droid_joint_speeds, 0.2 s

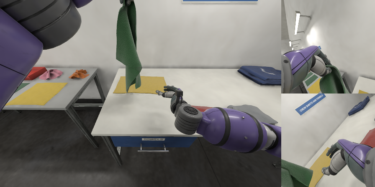R joints 84 51 -78 128 -10 -76 169, 569 -113 985, 75 60 -28, 60 -80 -8, 44, tips 15 17 124, 21 76 126, 4 76 125, -13 77 122. L joints 146 -4 -83 48 31 -102 84, 681 50 1333, 55 28 -78, -48 -66 -58, 1, tips 13 -39 124, 21 -54 126, 4 -56 125, -12 -48 120. Torso joints 399. Base. Head 0 40. Camera 182 0 1288, 76 0 -65, 0 -100 0

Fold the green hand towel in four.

[0.00, 0.00, 0.00, 0.00, 0.00, 0.00, 0.00, 0.54, 0.000, 0.000, 0.000, 0.000, 0.000, 0.000, 0.000, 0.000, 0.000, 0.000, 0.000, 0.000, 0.04, -0.10, -0.01, -0.18, 0.09, 0.01, -0.36, 1.00, 0.000, 0.000, 0.000, 0.000, 0.000, 0.000, 0.000, 0.000, 0.000, 0.000, 0.000, 0.000, 0.000, 0.000, 0.000, 0.00, 0.00, 0.00]
